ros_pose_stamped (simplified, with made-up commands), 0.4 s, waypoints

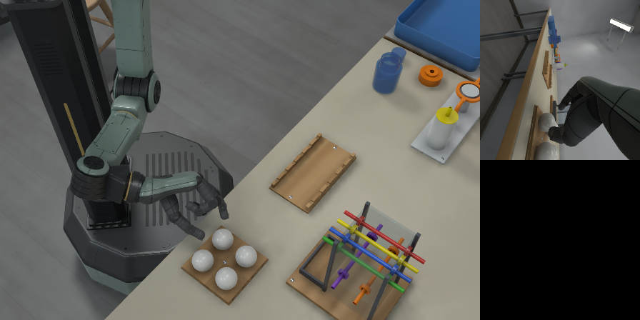R 206 -486 825, 56 -54 -63, 82 48 31, 27, tips 19 24 149, 20 88 150, 8 53 90, -13 48 80. Base. Camera 217 -1129 1903, 5 59 -80, 100 -9 -1
pose: {position: {x: 0.2061, y: -0.4856, z: 0.8249}, orientation: {x: 0.504, y: 0.749, z: -0.076, w: 0.424}}
gripper: {position: 0.0273}
thumb: {thumb_x: 0.0195, thumb_y: 0.0240, thumb_z: 0.1486}
index: {index_x: 0.0197, index_y: 0.0880, index_z: 0.1502}
middle: {middle_x: 0.0084, middle_y: 0.0527, middle_z: 0.0898}
ring: {ring_x: -0.0133, ring_y: 0.0484, ring_z: 0.0797}
base: {forward: 0.0000, left: 0.0000, turn_left: 0.000}

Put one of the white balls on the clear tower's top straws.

pose: {position: {x: 0.2196, y: -0.4979, z: 0.7989}, orientation: {x: 0.504, y: 0.750, z: -0.076, w: 0.422}}
thumb: {thumb_x: 0.0197, thumb_y: 0.0236, thumb_z: 0.1489}
index: {index_x: 0.0196, index_y: 0.0881, index_z: 0.1501}
middle: {middle_x: 0.0083, middle_y: 0.0527, middle_z: 0.0899}
ring: {ring_x: -0.0132, ring_y: 0.0484, ring_z: 0.0798}
base: {forward: 0.0001, left: 0.0000, turn_left: 0.000}
